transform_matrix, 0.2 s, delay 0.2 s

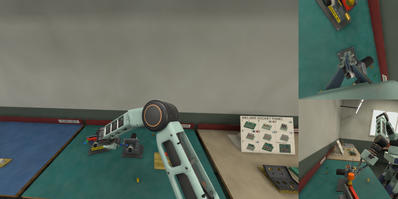R 475 483 143, 50 11 -86, 86 8 51, 0. Base. Camera 11 153 770, 88 18 -44, 20 -98 0
matrix: -0.126 0.857 0.499 0.475 0.990 0.079 0.113 0.483 0.057 0.509 -0.859 0.143; gripper: 0.000
base: 0.000 0.000 0.000

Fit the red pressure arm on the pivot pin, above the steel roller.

matrix: 0.082 0.848 0.523 0.426 0.975 -0.177 0.133 0.453 0.206 0.499 -0.842 0.167; gripper: 0.040
base: 0.000 0.000 0.001
